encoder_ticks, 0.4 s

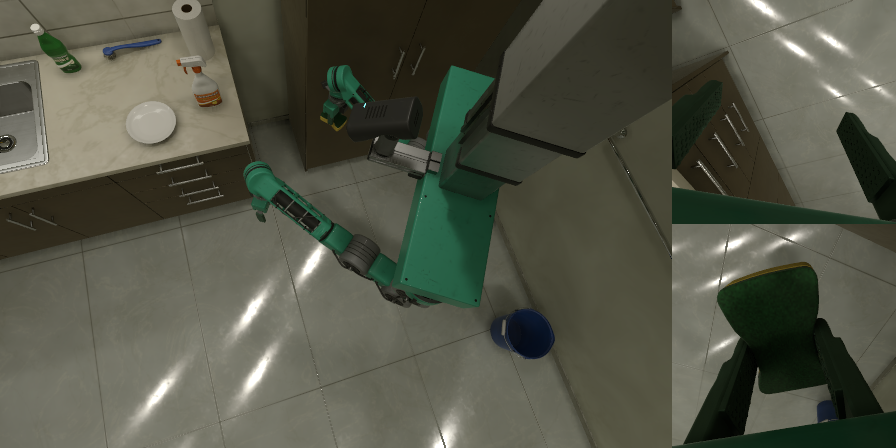R joints 19 -32 77 72 111 158 114, 387 -368 119, 0 0 -100, -37 -93 0, 46. L joints -17 0 85 25 124 143 141, 509 80 173, 0 0 -100, 0 100 0, 104. Torso joints 381. Base. Camera 260 434 1392, 0 -28 -96, -96 -28 9
2266,1683,2919,2866,3311,3848,3342,46,1853,2050,3021,2332,3457,3677,3651,104,381,0,0,2048

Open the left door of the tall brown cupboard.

2266,1681,2919,2867,3311,3849,3342,44,1853,2047,3023,2333,3456,3677,3651,104,381,-70,-71,1928
